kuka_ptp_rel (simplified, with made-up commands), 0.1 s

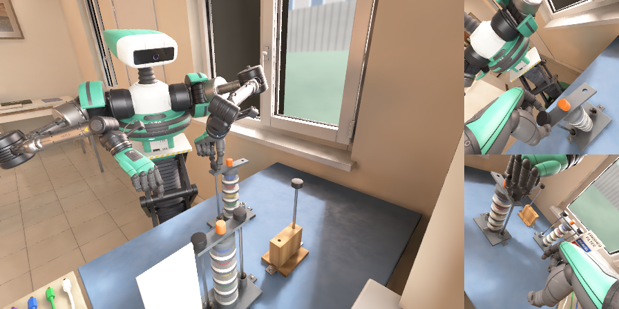R joints 75 53 -65 125 64 -70 29, 453 -74 214, 1 0 -100, 76 64 1, 49, tips 15 3 124, 15 90 125, 6 44 75, -10 40 66, -22 39 59. L joints 115 31 -109 79 137 -106 -125, 448 137 255, 0 -1 -100, 99 15 -1, 14, tips 15 -26 124, 16 -65 125, 6 -45 63, -10 -42 56, -22 -42 51. Torso joints 246. Base. Camera 1095 -56 583, -85 33 -41, 38 92 -5

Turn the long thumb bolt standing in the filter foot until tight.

R: PTP_REL {A1 0.02, A2 -0.05, A3 -0.01, A4 -0.01, A5 -0.02, A6 -0.03, A7 0.03}
L: GRIP(0.4)
L: SET_thumb({thumb_x -2.3, thumb_y 16.9, thumb_z 7.0})
L: SET_index({index_x -3.9, index_y -17.0, index_z 8.1})
L: SET_little({little_x -0.3, little_y 1.2, little_z 0.4})
